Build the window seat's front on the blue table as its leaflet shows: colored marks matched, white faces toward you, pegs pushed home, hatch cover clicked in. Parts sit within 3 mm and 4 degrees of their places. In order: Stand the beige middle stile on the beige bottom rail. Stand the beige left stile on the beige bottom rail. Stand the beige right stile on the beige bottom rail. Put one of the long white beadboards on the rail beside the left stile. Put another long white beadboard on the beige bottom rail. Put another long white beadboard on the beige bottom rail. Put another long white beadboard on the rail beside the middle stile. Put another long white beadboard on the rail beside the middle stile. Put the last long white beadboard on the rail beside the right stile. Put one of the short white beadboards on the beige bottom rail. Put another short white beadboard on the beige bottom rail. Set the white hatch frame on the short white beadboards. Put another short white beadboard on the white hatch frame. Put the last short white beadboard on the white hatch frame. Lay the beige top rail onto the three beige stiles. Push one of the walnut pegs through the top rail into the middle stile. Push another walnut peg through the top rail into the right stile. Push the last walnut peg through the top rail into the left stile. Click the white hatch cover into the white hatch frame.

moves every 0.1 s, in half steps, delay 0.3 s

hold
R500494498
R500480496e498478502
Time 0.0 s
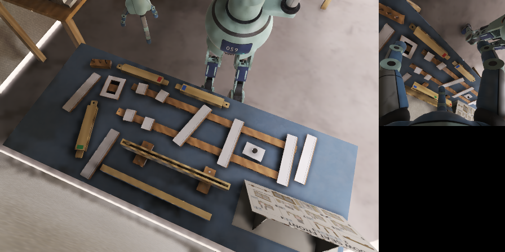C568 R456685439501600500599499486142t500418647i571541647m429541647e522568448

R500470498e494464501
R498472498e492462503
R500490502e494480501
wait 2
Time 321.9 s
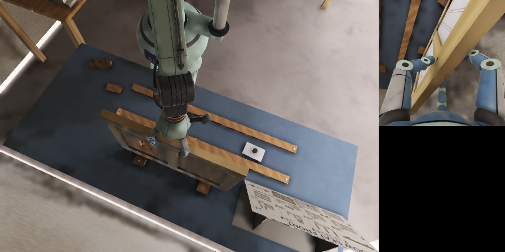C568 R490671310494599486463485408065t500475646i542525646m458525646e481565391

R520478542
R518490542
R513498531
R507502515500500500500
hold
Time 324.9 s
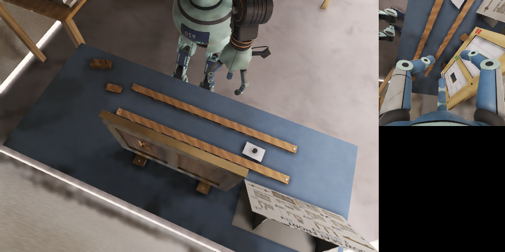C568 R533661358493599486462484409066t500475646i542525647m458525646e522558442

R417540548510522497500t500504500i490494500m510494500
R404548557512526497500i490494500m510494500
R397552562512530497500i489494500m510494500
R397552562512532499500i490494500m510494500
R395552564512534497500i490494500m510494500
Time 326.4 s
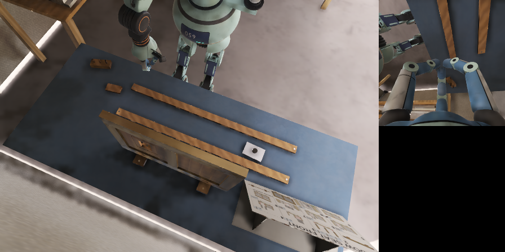C568 R460698403505599511406509466012t500486645i512507645m488507645e492565438

R395552566500534504500
R393552566497532506500
R395552564495532508500
R397550562495530508500
R395552564497528510500
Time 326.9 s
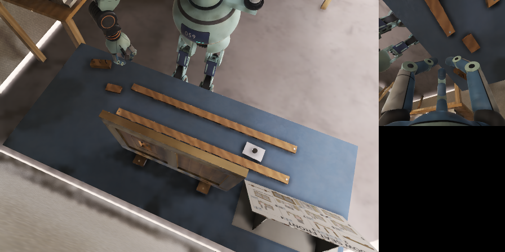C568 R432712420508599508400508501019t500482647i515508647m485508647e470576439

R397552564497526512500
R412552555495522512500
R434550540497516510500
R462546520499508508500
R485536505500502504500
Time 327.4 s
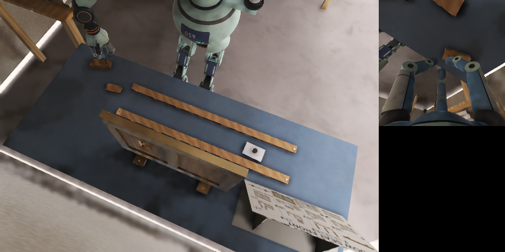C568 R404726437503600502404503528019t500482647i515508647m485509647e450590448

R496520498
hold
hold
hold
R510520499
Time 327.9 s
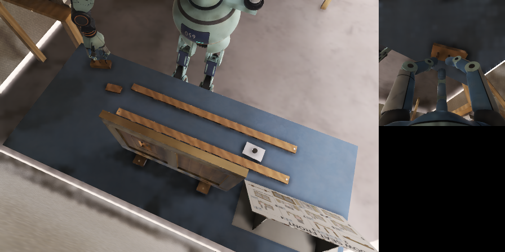C568 R397736441500600501406500533019t500482647i515508647m485509647e443599451

R520540500
R514544499
R504536498
R500520498
R500506500
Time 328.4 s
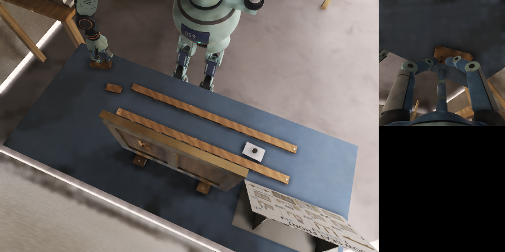C568 R400741441500600501406499533019t500482647i515508647m485509647e442602450

hold
hold
Rt500506500i495498500m505498500
hold
Rt500506500i495498500m505497500
Rt500506500i495497500m505497500
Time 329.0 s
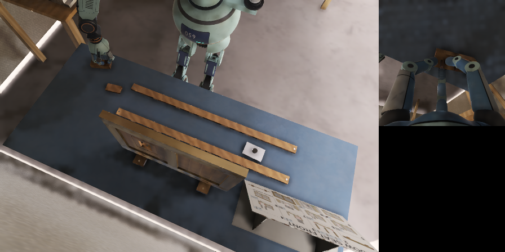C568 R400745441499600501406499533019t500482647i515508647m485509647e440605449

Rt500506500i495497500m505497500
Rt500506500i495497500m505497500
Rt500504498i495497497m505497497
Rt500509494i488493492m512493492
Rt500514490i481489486m519489486
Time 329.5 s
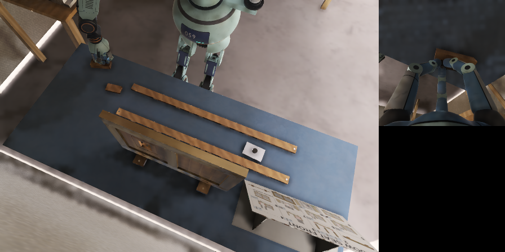C568 R400745441499600501406499533005t500490648i510506648m491506647e440605449

Rt500515490i481489486m519489486
hold
Rt500514492
hold
hold
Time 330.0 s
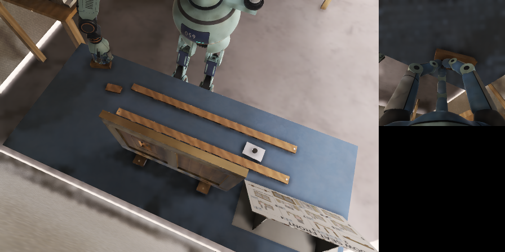C568 R400745441500600501406499533002t500492646i508505647m492505647e440605449

R502476498
R507452495500498502500
R527442471497492508500
R552444443497486514500
R570446423494480521500
R581452414491474525500
R583454410491472525500
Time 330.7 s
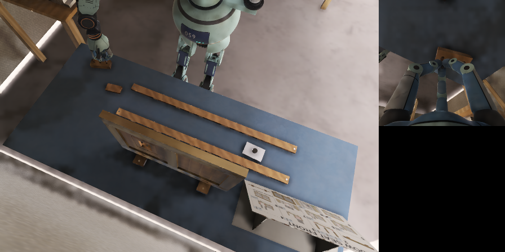C568 R402736438497600500405497530002t500492646i508505646m492505646e445597448

R586452408489470527500
R586452408487468527500
R584452406483468526500
R584454408479470526500
R583456410477470526500
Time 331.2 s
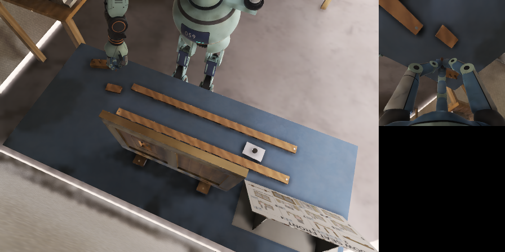C568 R423723416475596488403475508002t500492646i508505646m492505646e466581437

R584454408477470526500
R581456412475472526500
R583456412473474525500
R581458412472474523500
R583456410470474523500
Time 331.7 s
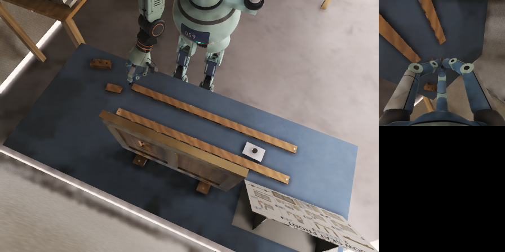C568 R446709390458583462414451488002t500492646i508505646m492505646e486573430

R581458412468476523500
R581458410466478523500
R579458411466480523500
R581458412462482522500
R581458410460482522500
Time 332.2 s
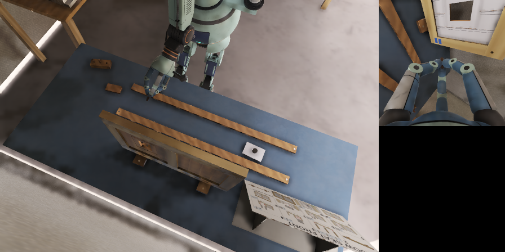C568 R469696365454558432431429486002t500492646i508505646m492505646e501574421

R579460409458486522500
R571464415456488518500
R548474422465492513500
R521484432477496508500
R499492446487496505500
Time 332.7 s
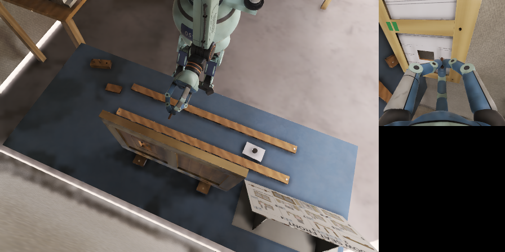C568 R491683340459521411448414504002t500492646i508505646m492505646e515584409

R488498461
R490502481500500500500
hold
hold
hold
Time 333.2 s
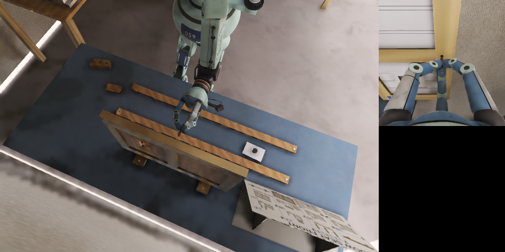C568 R497678323462500408454413519002t500492646i508505646m492505646e518594402

R498500500
hold
hold
R498502500
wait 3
R495498493
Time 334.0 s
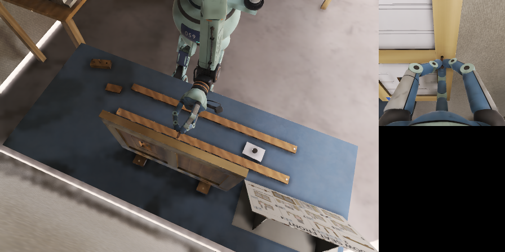C568 R497679322462500408454413519002t500492646i508505646m492505646e518594402

R489496487
R485496486
R489498489
R495500493
R498500498
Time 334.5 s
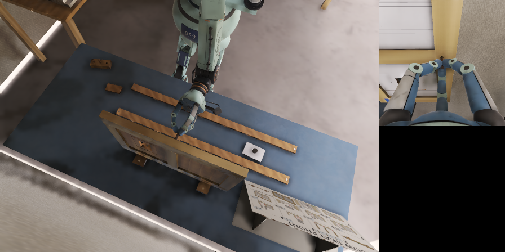C568 R495678320462500408454413519002t500492646i508505646m492505646e517594402

Rm518488487
hold
hold
hold
R502500500
hold
